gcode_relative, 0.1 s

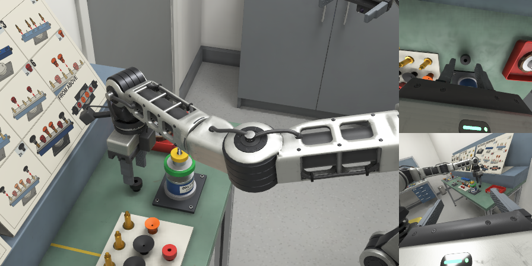R 378 -181 261, 18 98 -7, 98 -18 -6, 110. L 576 350 57, 1 0 -100, 23 -97 0, 46. Base. Camera 34 909 807, 43 -63 -65, -82 -57 1

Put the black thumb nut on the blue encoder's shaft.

T2 G91 G1 X0.1 Y-0.1 Z-8.2 A0.3 B0.4 C0.5 S45.7
